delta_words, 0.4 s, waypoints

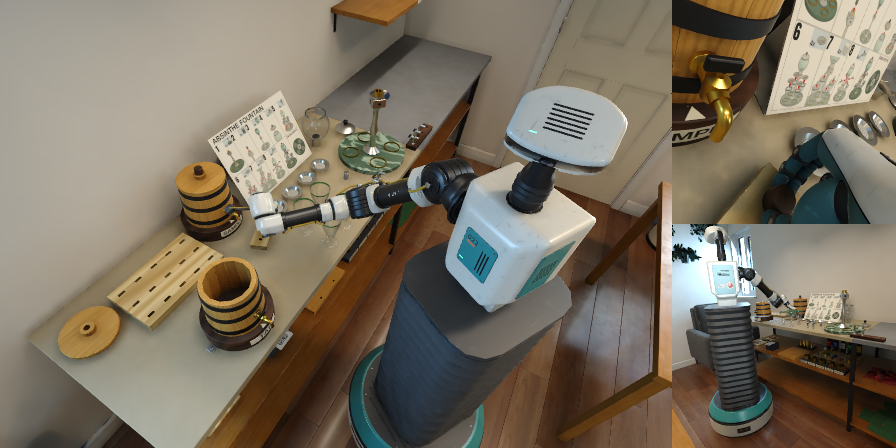R -232 1017 926, 0 100 -1, -13 1 99, 20, tips 16 28 124, 20 64 125, 4 64 125, -10 40 66, -22 39 60. Base. Camera 1857, 2 74 68, 100 -3 0

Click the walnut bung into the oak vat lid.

R up 36 close 14t500514496i500491497m500497499r500500500l501500500 B500500500
